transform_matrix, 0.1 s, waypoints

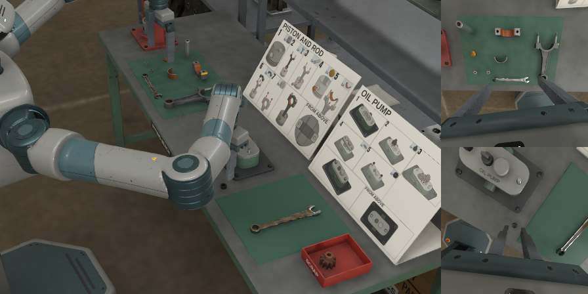R 549 -375 860, 0 0 -100, 26 -97 0, 34. L 660 196 954, 0 0 -100, 0 -100 0, 128. Base. Camera -193 -1442 1958, 45 65 -61, 84 -55 2
right matrix: 0.967 0.255 0.003 0.549 0.255 -0.967 0.002 -0.375 0.003 -0.001 -1.000 0.860; gripper: 0.034
left matrix: 1.000 0.001 -0.002 0.660 0.001 -1.000 0.002 0.196 -0.002 -0.002 -1.000 0.954; gripper: 0.128
base: 0.000 0.000 0.000

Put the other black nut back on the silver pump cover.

right matrix: 0.968 0.249 0.001 0.548 0.249 -0.968 -0.001 -0.375 0.001 0.001 -1.000 0.827
left matrix: 1.000 0.001 -0.001 0.660 0.001 -1.000 0.001 0.196 -0.001 -0.001 -1.000 0.954
